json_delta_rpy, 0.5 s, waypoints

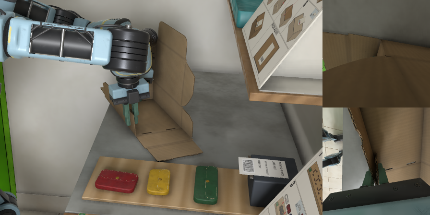R 464 -83 39, 9 0 -100, 100 3 9, 13. L 552 119 16, -9 0 -100, -1 -100 0, 2. Base. Camera 78 -1292 694, 33 84 -43, 94 -35 4

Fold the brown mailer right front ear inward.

{"right": {"position": {"x": 1.6, "y": 5.2, "z": 30.3}, "rotation": {"roll": -0.3, "pitch": 0.2, "yaw": 0.1}, "grip": 0.27}, "left": {"position": {"x": -1.3, "y": 1.7, "z": -14.0}, "rotation": {"roll": -0.2, "pitch": 1.1, "yaw": 0.1}, "grip": 0.00}, "base": {"forward": 0.1, "left": 0.0, "turn_left": 0.0}}
